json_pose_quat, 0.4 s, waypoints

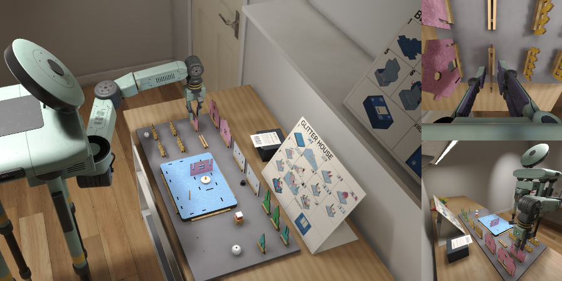R 710 342 96, 0 0 -100, -100 0 0, 24. Base. Camera 173 -1180 1405, 28 69 -67, 93 -36 2
{"arm": {"position": [0.710, 0.342, 0.096], "rotation": [0.000, 0.706, -0.708, 0.000], "gripper": 0.024}, "base": [0.000, 0.000, 0.000]}

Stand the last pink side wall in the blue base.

{"arm": {"position": [0.710, 0.342, 0.084], "rotation": [0.000, 0.707, -0.708, 0.001], "gripper": 0.000}}
